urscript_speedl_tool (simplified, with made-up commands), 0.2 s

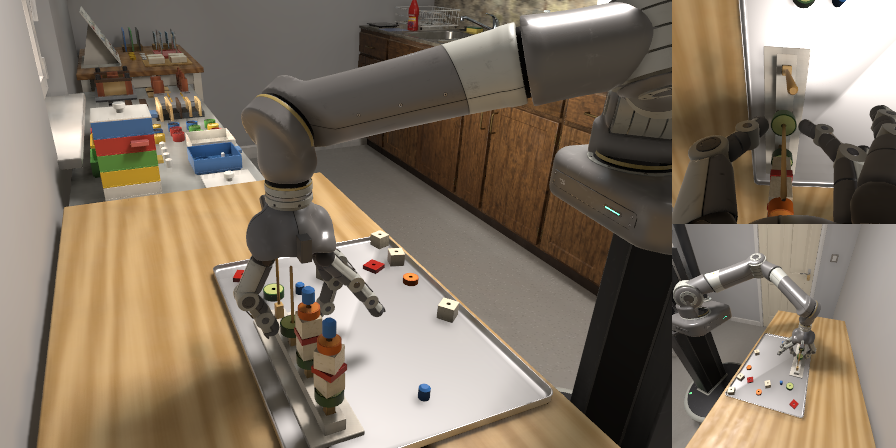R -57 444 619, 0 100 0, 93 0 38, 40, tips 0 -33 176, 30 114 165, 0 31 178, -30 115 165. Base. Camera 519, 0 44 90, 100 -1 0

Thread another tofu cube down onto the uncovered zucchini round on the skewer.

speedl(in_tool([-0.001, -0.001, -0.119, 0.00, 0.00, 0.00]), a=5)
rq_move(185)
set_thumb([0.000, 0.000, 0.000])
set_index([0.000, 0.015, -0.013])
set_middle([0.000, 0.000, 0.000])
set_ring([0.000, 0.017, -0.019])
set_base([0.000, 0.000, 0.00])
